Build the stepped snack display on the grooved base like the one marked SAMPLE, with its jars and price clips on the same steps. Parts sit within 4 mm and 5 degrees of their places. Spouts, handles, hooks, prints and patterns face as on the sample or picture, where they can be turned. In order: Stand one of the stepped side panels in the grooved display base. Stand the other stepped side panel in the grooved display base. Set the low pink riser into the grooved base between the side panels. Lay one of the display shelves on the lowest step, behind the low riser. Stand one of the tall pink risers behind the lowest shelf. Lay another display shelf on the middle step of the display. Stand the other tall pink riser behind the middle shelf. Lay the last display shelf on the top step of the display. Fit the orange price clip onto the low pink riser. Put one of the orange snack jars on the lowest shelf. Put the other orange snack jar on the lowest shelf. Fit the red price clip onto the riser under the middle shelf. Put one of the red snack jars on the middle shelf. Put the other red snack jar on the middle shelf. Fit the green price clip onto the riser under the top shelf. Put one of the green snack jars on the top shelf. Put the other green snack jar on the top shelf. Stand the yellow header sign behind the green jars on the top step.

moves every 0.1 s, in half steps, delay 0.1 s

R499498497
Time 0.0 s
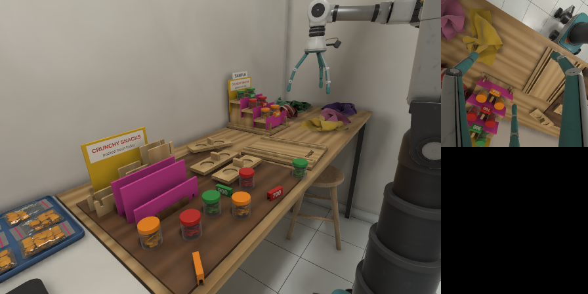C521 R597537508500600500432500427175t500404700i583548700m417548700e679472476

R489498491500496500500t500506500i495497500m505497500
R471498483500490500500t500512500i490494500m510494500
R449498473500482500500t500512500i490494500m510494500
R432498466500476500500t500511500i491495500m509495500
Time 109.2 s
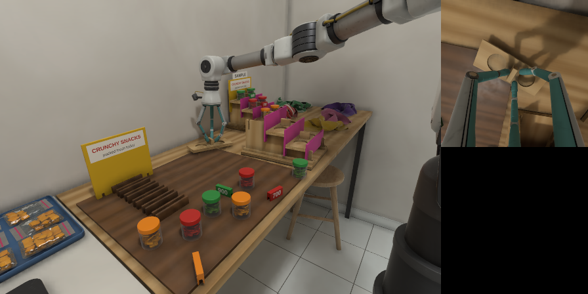C521 R486581485494600496585507552021t500483699i515508698m486509698e568493444

hold
Rt500516495i491490496m508490496
Ri493489497m507489497
hold
Rt500515495i493488496m506488496
hold
Rt500515495i494487496m506488496
hold
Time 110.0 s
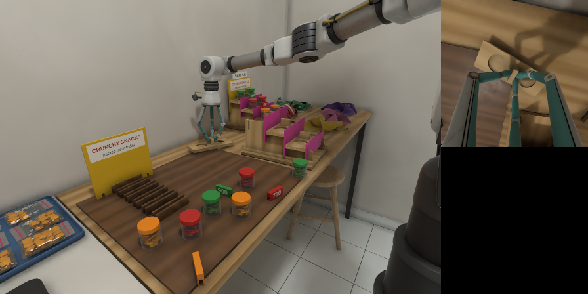C521 R486581485494600496585507552007t500486698i505505696m495505696e568493444

Ri495487496m505487496
R502484496
R502462495
R509434495i496487496m504488496
R518408495
R538394493i497487497m503488497
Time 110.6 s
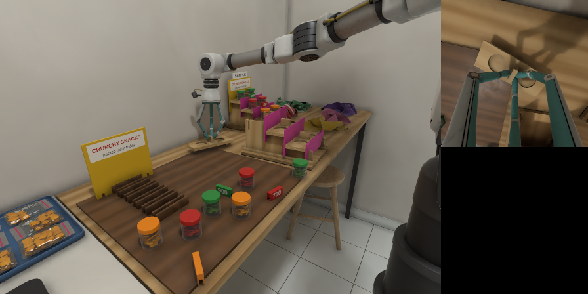C521 R486577485494600496585507552007t500485699i506505696m495505696e570491445

R563390491
R591398488500498500500
R611410486498496499500t500517494i498487497m502488497
R624420483498488499500
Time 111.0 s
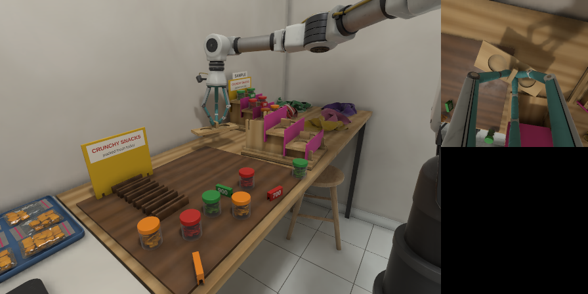C521 R494561484493600497585507552007t500485699i506504697m495504697e582485451

R628428482501480498500m501487497
R629430481502470496500
R628430482502466495500
R628430482503462493500t500516494i488493494m511493494
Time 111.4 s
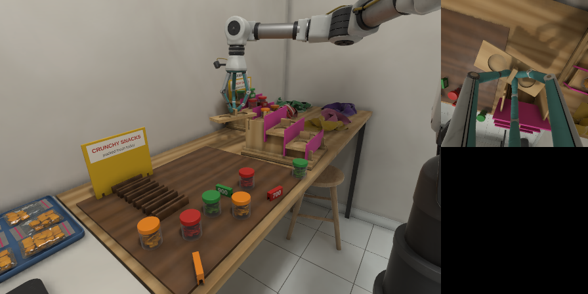C521 R514549482494600497580507560007t500484699i506504697m494504697e604481456

R628432482502462495500
R615448483502466495500
R592474484500472496500t500515496i490490495m510490495
R559496489500482496500
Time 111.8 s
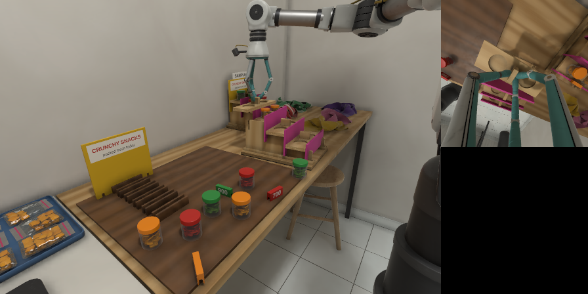C521 R535538480497600499566503575006t500486698i504506696m495506696e622476456

R531504494
hold
hold
hold
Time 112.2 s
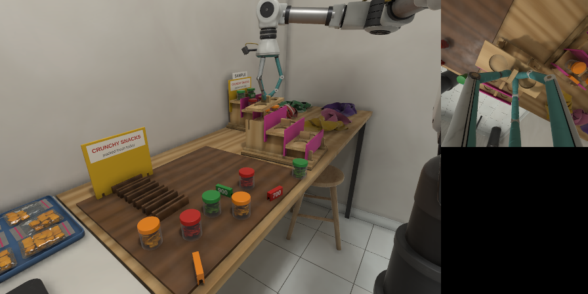C521 R543538479499600498560502580006t500486699i504506696m495506696e629476455

Rt500515495i491489495m510489495
R500498496
R500500496499500502500
R502504495498498504500
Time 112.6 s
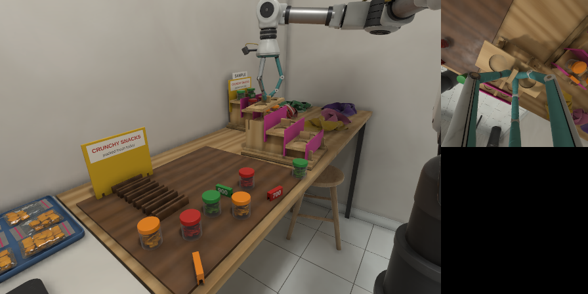C521 R543538479499600498560502580006t500486699i504505696m495505696e629476455

R504508495497498503500
R504510495496498505500
R502510495
R502510495496498505500
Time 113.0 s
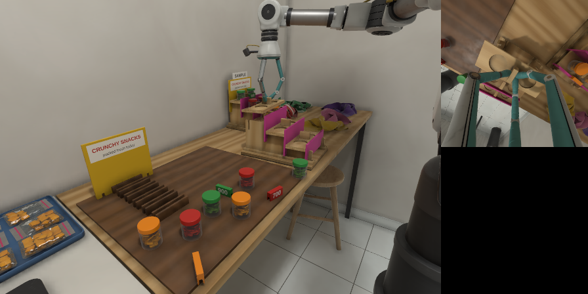C521 R543540479497600496559505580006t500486699i505505696m495505696e630476455

R502510495i492488495
R502512496
R500512496i490491495m510491495
R500510496
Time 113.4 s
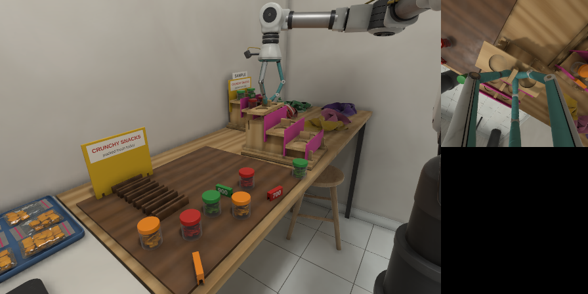C521 R543543478496600495559507581006t500486699i505505696m495505696e631477454

R502510495
R502510495
R504510495
R502510495
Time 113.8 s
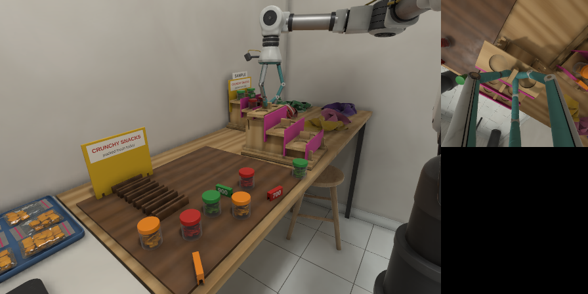C521 R544545478495600495559507581006t500486699i505506696m495506696e631478454

R504510495
R502510495
R502510495
R502510495
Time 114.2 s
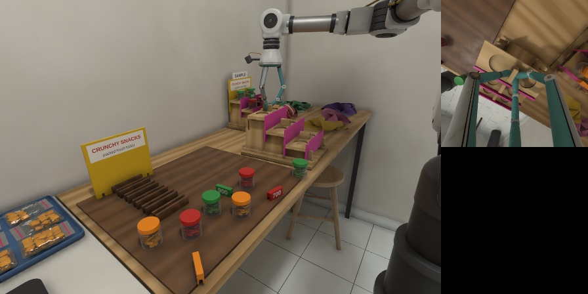C521 R544547478495600495559507581006t500486699i505506696m495506696e632478454

R502510496
R502510496
hold
hold
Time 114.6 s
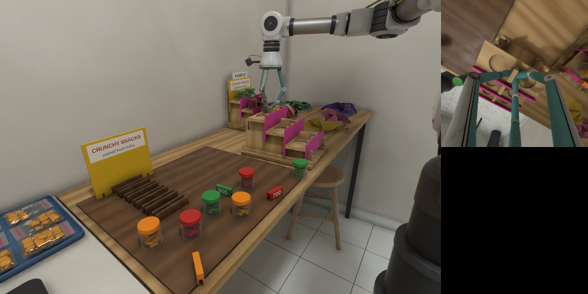C521 R544549478495600495559507581006t500486699i504506696m495506696e632479454

hold
Rt500508498i495495498m505496498
Rt500499500i500500501m500500501
Ri501500500m499500500
Rt500499500i501500500m499500500
Rt500499499i502501499m498501499
Rt500498500i503501500m497501500
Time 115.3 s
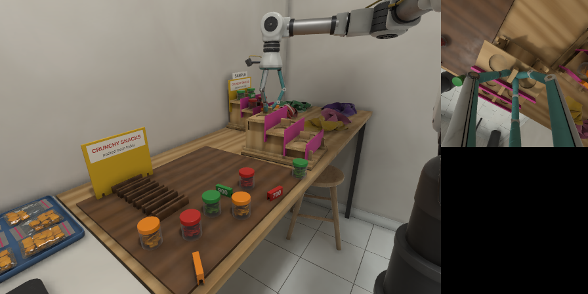C521 R544549478495600495559507581010t500484699i506507697m494507697e632479454

Rt500494500i509504501m491503501
Rt500495501i509503502m491503502
Rt500498500i508502502m493503502
R499484497m496501501
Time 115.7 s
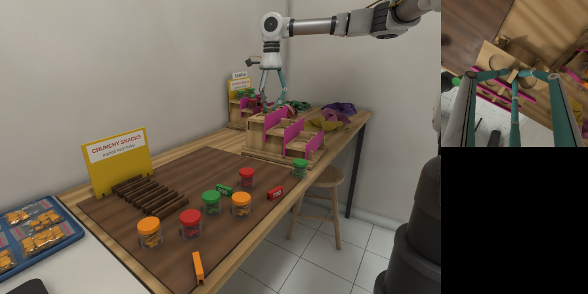C521 R544549478496600495559507581024t500478699i514510698m486509698e632479454

R501462498t500501500m498500501
R495440482502502501500t500496501i505502501m495502501
R482430457500506500500
R464440423501510498500t500497500
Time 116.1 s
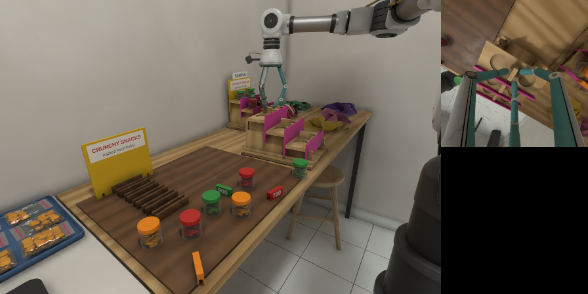C521 R544545477495600495559507581030t500478699i518511699m482511699e632478454

R448466396501512498500i501501500
R438492378501514498500
R435510370501514498500
R435516366501514498500
